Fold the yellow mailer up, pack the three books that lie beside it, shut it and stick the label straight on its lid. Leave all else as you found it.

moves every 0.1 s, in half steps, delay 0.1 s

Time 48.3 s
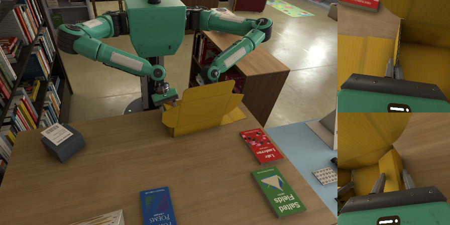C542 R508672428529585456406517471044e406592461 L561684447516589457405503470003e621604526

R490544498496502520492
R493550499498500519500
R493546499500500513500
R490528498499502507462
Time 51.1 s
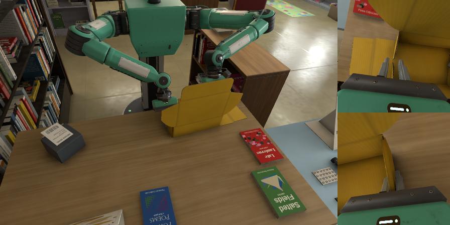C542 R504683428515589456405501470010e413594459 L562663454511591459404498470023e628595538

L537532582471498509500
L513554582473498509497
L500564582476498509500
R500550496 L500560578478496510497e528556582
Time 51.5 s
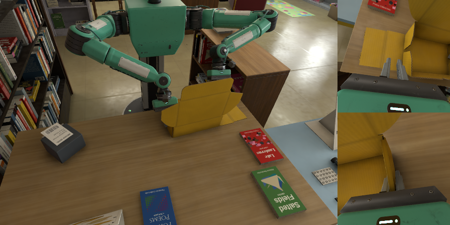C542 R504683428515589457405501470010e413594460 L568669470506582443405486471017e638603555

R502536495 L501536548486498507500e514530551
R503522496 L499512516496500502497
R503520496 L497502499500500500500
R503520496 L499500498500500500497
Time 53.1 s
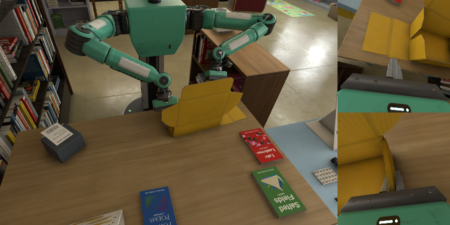C542 R505683428515588456405501470010e413594459 L569677481503576435407479471000e642611567

hold
hold
hold
R496520497491496500507
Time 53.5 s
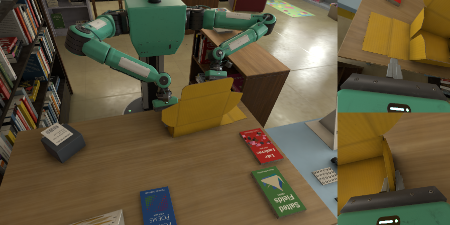C542 R505682428515588455405501470010e413594459 L569677481503576435407479471000e642611567

R492520497491492500500
R491522495493492499500 L500500500
R489528496
R489532496
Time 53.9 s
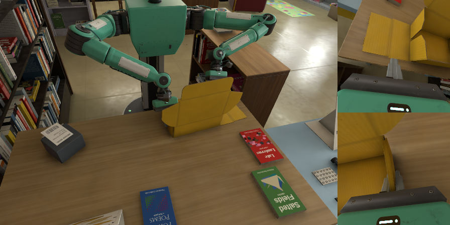C542 R505682428516588456406500467010e412593459 L569677481503576435407478471000e642611567

R488536494
R488540494
R487546495
R486550494
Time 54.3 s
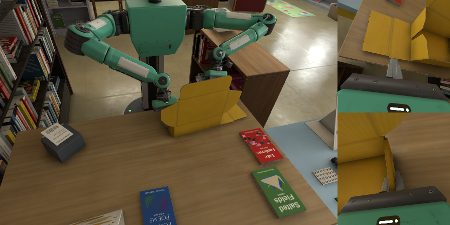C542 R504683428517588456406501466010e412594459 L569677481503576435407478471000e642611567

R486552494
R485554492
hold
R485552492
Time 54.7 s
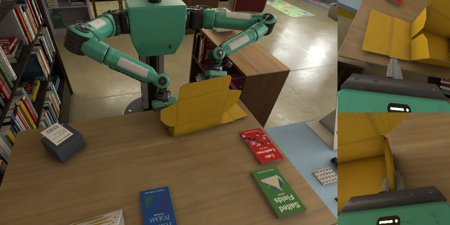C542 R504683428517589457406501466010e412594459 L569677481503576435407478471000e642611566

R486550494
R490536494
R494522496
R496520495
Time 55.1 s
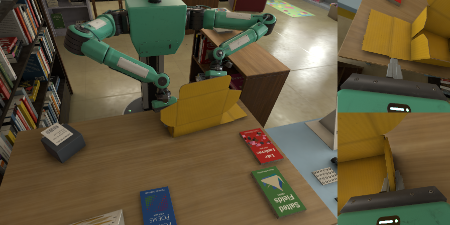C542 R504683428516589457406501466010e412594460 L569677481503576435407478471000e642611566

hold
hold
R494520496
R496518495489498496490
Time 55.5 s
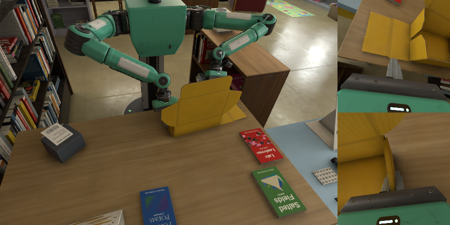C542 R505683428516589457406500466010e412594460 L569677481503576435407478471000e642611567

R499508498 L495506503497498499500
R502498499491500495500 L490510507496494500500
R502496499495500489500 L489512510496494502500
R499498498500500482500 L490510511495494503500
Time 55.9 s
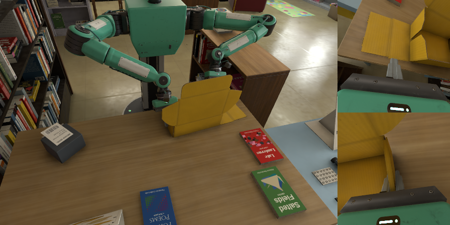C542 R505682428517588455406500465009e412593460 L568678481504575434407478470000e641612566

R496500500505500478500 L490510511494494501500
R494502501506500480500 L489510510496494500500
R496502502503500488500 L494508505
R498502501 L499504498498498501500
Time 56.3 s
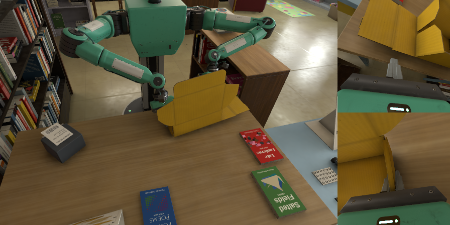C542 R505682427528586458407513466009e405597460 L566681483506572431409476466000e641615564

L508502480
L515502462500500500500
L517502452e494492478
Re503498501 L515500453e496490478
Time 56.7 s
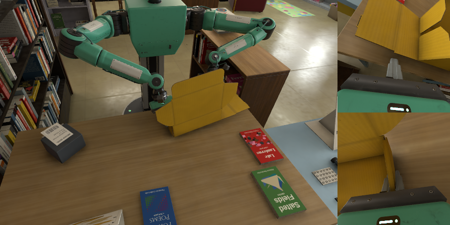C542 R505682428529586459407515465009e404597460 L568682479506572431409475466000e641615563

R498502501494502505500 L509492469499500503500e497492488
R501502502491500513500 L501484488498500505500
R504502505491496518500 L498480496496500506500
R500504504490496520500 L496480495496500506500
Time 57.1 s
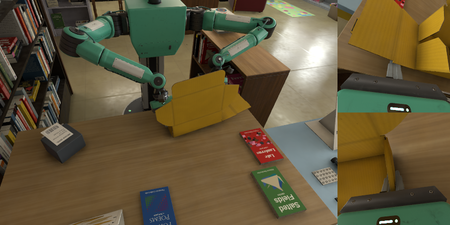C542 R505682427525587457406510467009e408595460 L570681472505572431410473466000e640613561

R496516502491496518500 L490478494494500512500
R495526503491496513500 L485474492491500518500
R494526501490496511500 L483474493491500522500
R494524501487496511500 L483476493491500522500
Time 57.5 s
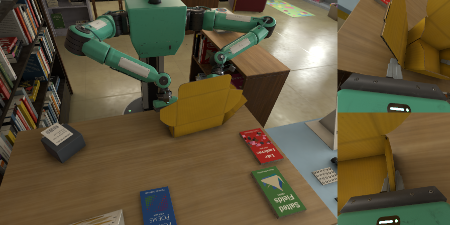C542 R506682428517588456406502467009e413593460 L568676471499569428413464467000e641613564

R494522501 L482480491493502523500
L480484490494504525500
L479484488494502525500
L483486488494504525532
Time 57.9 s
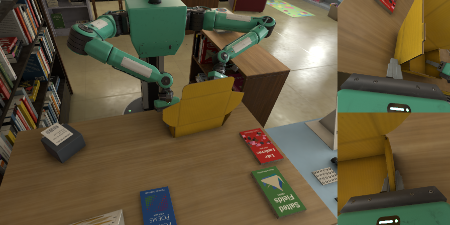C542 R506683428514589456406498466009e415593460 L565672469486564425420448470000e642614568

L500482487498508528500e505490524
L517476481503512530540
L529480468507514523534
L532490456509514514527
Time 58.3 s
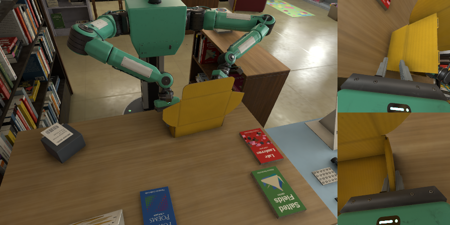C542 R506683428514589456406498466009e415593460 L565669466469560426431432474040e643613573

L522494445508510507500
L509494440505504502503e487470444
L492494446e486478443
L477494453503500496500
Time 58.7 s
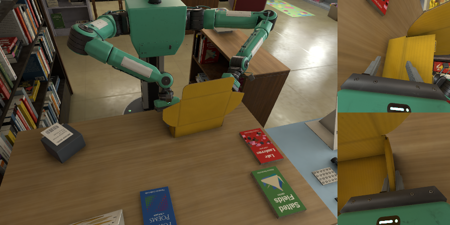C542 R506683428513589456406498467009e415593460 L570667453460561432434429476069e640604564

L465494464505500491500
L457496472506498484500
L454500478508498476500
L456506483513500467495
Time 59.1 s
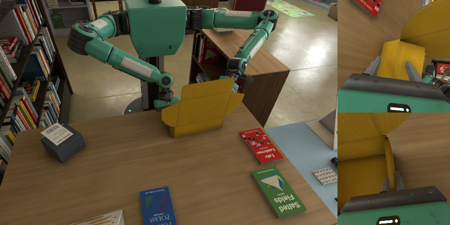C542 R506683428513589456405497468009e415593460 L565666447464565433430434474069e638602555

L469514491514500464500e460468426
L485522496514500464494e460466435
L496524500516500464500
L498526501516500464494
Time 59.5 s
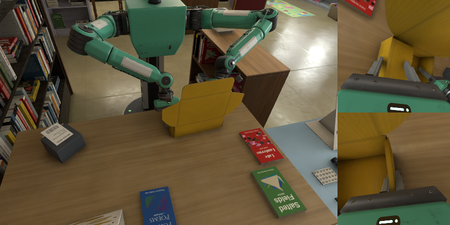C542 R506683428513589456406497467009e415593460 L559669444484579441415459468058e628594538

L502524504513500463500
L502526504512500465491
L505530502511498472500
L504538503510500480490
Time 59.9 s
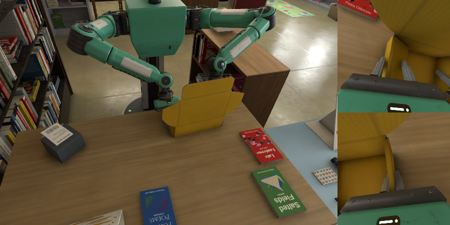C542 R506683428514589456406498466009e415593460 L559673445505585448407485466044e621590528

L506540504508500480492e473502466
L504542503506500484500e474502468
L503526501505500491500e483506479
L504508503503500496464
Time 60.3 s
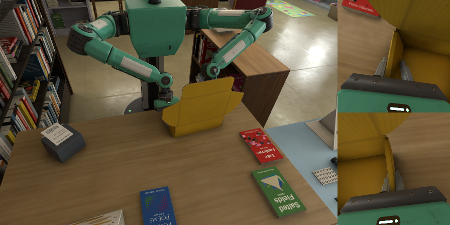C542 R506683428514589456406498466009e415593460 L560680445516586452406498465036e616590524

L507500505
L514498506
L512498506
L506498504
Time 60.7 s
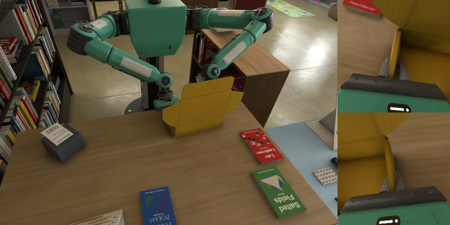C542 R506683428514589456406498466009e415593460 L562681446515587453406498466018e618591525

L503498501
L503498501
hold
L503498501
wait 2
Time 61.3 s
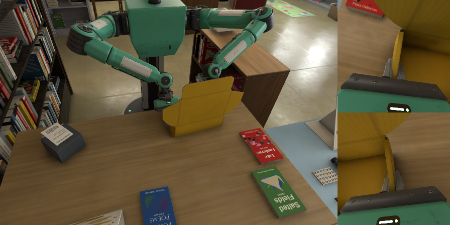C542 R506683428514589456406498465009e415593460 L563681446517587454406500466009e618590525

L504506500498498501508
L504516500
L504524500
L507534501
L507544501
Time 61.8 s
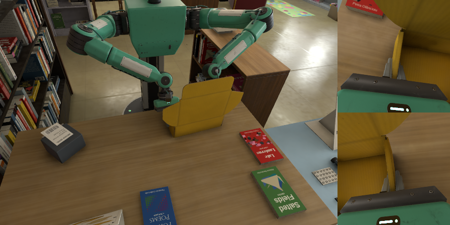C542 R506683428514589456406498465009e415593459 L563681446517587453406500466009e618591525

L507550501499498498508
L509554500
L511558499
L511558499e506544495
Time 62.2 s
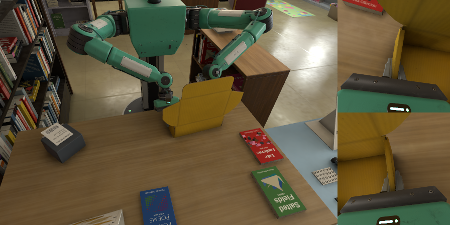C542 R506683428514589456406498466009e415593459 L563683447515589456406500466010e618592525

hold
hold
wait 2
L511552495
L511538495e508538498
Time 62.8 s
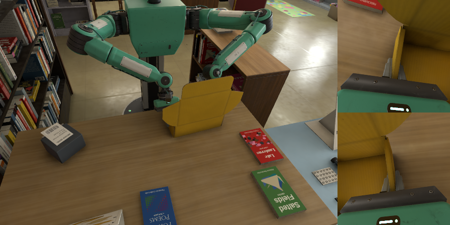C542 R506683428514589456406498466009e416593459 L563683447515589457406499466010e618594525

L509524496
L509522496
hold
L507524497
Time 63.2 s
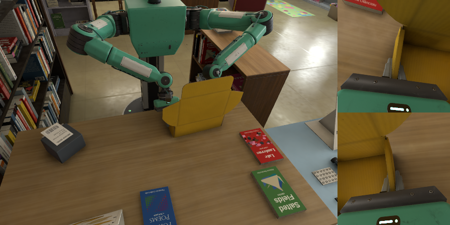C542 R506683428514589456406498466009e415593460 L563683447515589456406500466010e619595526

hold
R494522496489500501508
R492522497490498498500
R489524496493498495500
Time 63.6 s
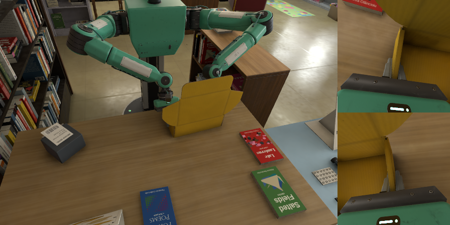C542 R506683428514588456406498466010e415593460 L563682447515588456406500466010e619595526

R487528495493498495500
R486534494
R483542493
R481548493
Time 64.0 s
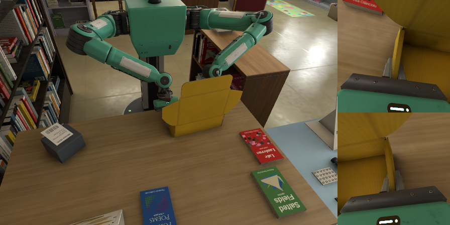C542 R506683428515588456406499466010e414593459 L563682447516588456406500466010e619595525

R479554493
R478558491
R477558489
hold
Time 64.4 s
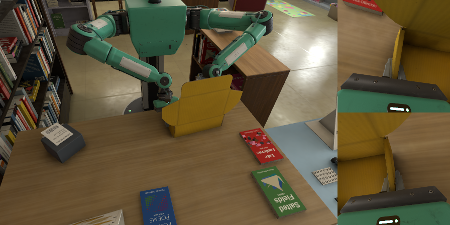C542 R506683428515589457406500466010e414594459 L563682447516588456406500466010e619595525

hold
hold
hold
R486540494 L508526498492498497507
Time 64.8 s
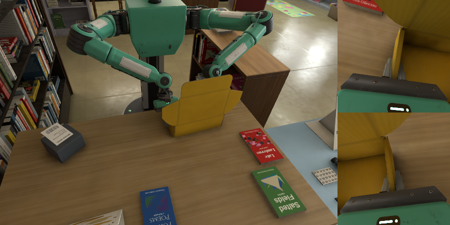C542 R506683428515589457406499466010e414594459 L563682447516588456406500466010e619595525

R495524498488498494500 L507524497
R501506502488500494500 L504512498492500497500
R505490502488502494500 L501498497492502497500
R504482489489502496500 L497488484
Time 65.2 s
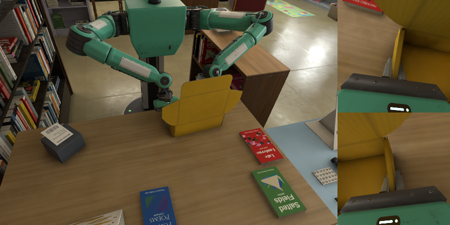C542 R506683428515589456406500467010e414594460 L563682447515588456406500466010e620595526

R500476473492502497500 L494484465495504498500
R493482457496504497500 L489486445497504499500e471496467
R489490445 L486492429497504499500e465502459
R488496437501504497500 L485496423499504498500e460508455
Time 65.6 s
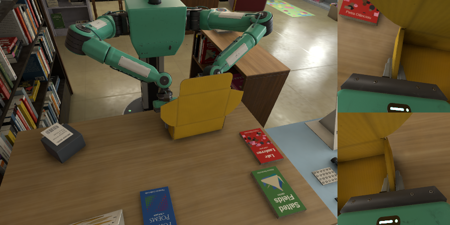C542 R505679421515587452405499469010e413593460 L562680438515587453405500469010e617595524

R491498435501504497500 L487498422500504500500e458512454
R491496435499504498500 L487498422497504499500e456514455
R490496438499504498500 L486498425497504499500e454516455
R491502449499504498500 L487504435498504501500
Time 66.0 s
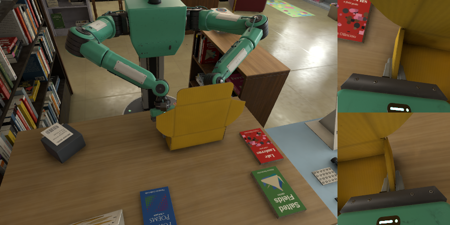C542 R502679406513587452404499472010e413594459 L560680421513587452404500472010e610596515

R494510461499504498500 L489510450
R499516479 L492516470497502499500
R501516493499500498510 L493516486499500498510
R502510499499500498506 L495516494497500499506
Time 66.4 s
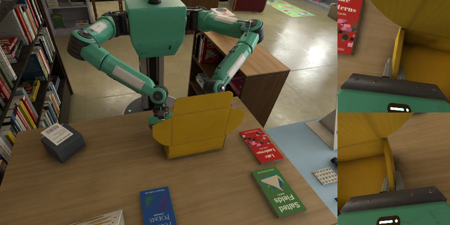C542 R501681398512587452403499475011e415597459 L559681412513587453403500474010e603599510

hold
hold
R499504498497500499518 L501510497498500501519
R499500498 L501506497
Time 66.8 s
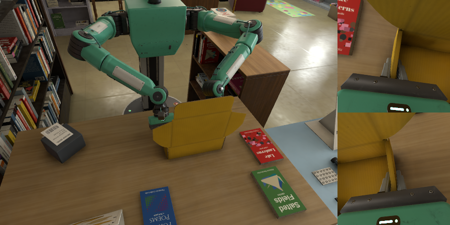C542 R501682398513587452403500474016e415598459 L558682412513587453403500475016e602600509

R497494499500500500523 L503498496497500499516
R498484501500500500500 L504488498
R499476503 L503480501
R500480504 L499480503
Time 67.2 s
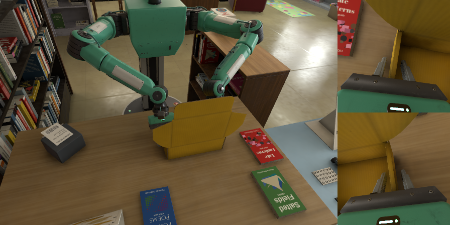C542 R501680398513587452403500474040e414597459 L558680411513587452403500475040e603600509

hold
hold
hold
hold
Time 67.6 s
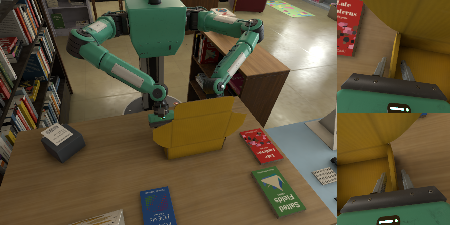C542 R501678398513587452403500474040e414596459 L558679411513587452403500475040e603599509

hold
R497496504 L500496504
L500496504
R497498504 L500496504
hold
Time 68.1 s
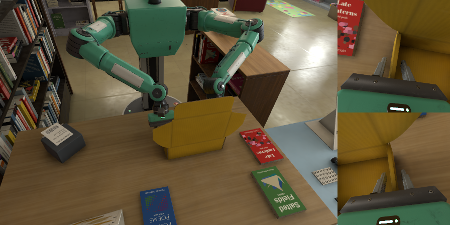C542 R501678398513587452403500474040e414596459 L558678412513587452403500475040e604598510

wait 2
R499498503
R498498505 L498498505 B501500500
R497498508 L497498508 B503500500
R497498508 L497498508e497496499 B504500500
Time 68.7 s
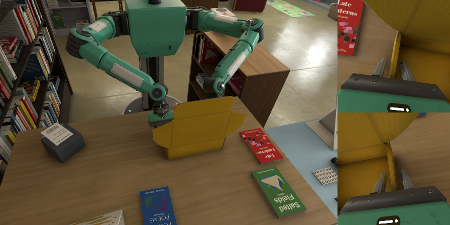C542 R500678399513587452403500474040e413596459 L558678412513587452403500475040e604598510

R496500511 L496500511 B505500500
R495500513 L494500514 B506501500
R494498516e503492501 L494498516 B507501500
R495498518e501490502 L495498518 B508501500
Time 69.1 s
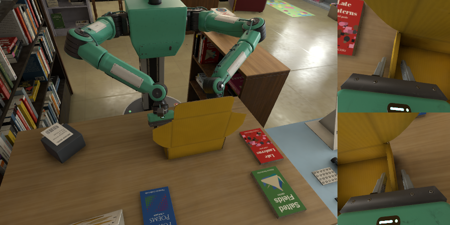C542 R500678399513587452403500475040e413595457 L558678412513587452403500475040e605597508

R494498520e494500501 L494498520 B509500500
R492500520e489504501 L492500520 B510500500
R492500524e494500501 L490498520 B511501500
R490498525 L492498524 B512501500
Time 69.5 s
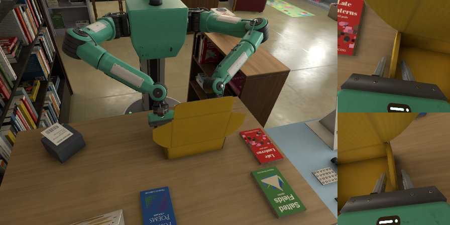C542 R500678399513587452403500474040e412593453 L558678412513587452403500475040e608596505

R491498527 L493498528 B513501500
R491498527 L492498528 B514501500
R490500529 L487498528 B514501500
R490500529 L488500530 B515500500
